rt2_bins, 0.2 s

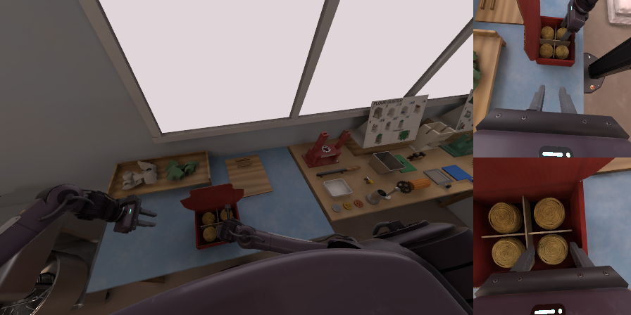R 358 -47 45, 31 -3 -95, -8 -100 0, 71. L 422 242 224, -4 -50 -87, -100 9 0, 28. Base. Head -16 50. Camera 129 -19 863, 61 -18 -77, -27 -96 0

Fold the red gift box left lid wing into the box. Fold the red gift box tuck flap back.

0 128 128 149 129 128 129 90 128 128 128 128 128 128 190 128 128 128 128 128
